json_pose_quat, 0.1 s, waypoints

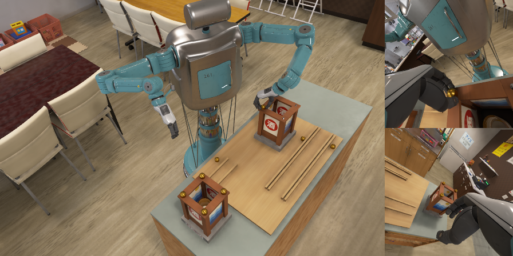R 400 -361 1156, 0 0 -100, 100 0 0, 46, tips 15 16 124, 21 77 125, 5 77 125. L 385 141 1053, 0 0 -100, 61 79 0, 18, tips 16 -31 124, 23 -65 125, 6 -63 125. Base. Camera 1279 -565 2101, -65 22 -73, 42 90 -10
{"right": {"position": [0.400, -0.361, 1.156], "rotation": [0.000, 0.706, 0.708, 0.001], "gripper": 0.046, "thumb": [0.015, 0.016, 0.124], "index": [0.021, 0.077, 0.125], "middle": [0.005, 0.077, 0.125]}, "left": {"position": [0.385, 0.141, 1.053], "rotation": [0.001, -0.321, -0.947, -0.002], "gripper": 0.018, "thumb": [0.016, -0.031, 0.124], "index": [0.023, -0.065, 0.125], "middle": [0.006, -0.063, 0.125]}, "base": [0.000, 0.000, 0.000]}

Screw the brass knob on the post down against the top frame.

{"right": {"position": [0.401, -0.360, 1.156], "rotation": [0.000, 0.705, 0.709, 0.000]}, "left": {"position": [0.385, 0.140, 1.054], "rotation": [0.001, -0.624, -0.781, -0.001], "gripper": 0.003, "thumb": [0.016, -0.045, 0.120], "index": [0.022, -0.058, 0.123], "middle": [0.006, -0.057, 0.122]}}
